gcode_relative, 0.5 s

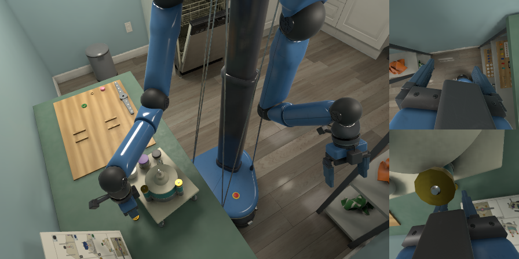R 620 -92 81, 0 0 -100, 45 89 0, 37. L 254 497 237, 24 40 -88, 66 -73 -15, 94. Base. Camera 784 295 930, -54 -34 -78, -49 87 -4

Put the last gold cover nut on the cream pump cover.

T1 G91 G1 X-0.3 Y-0.3 Z-47.6
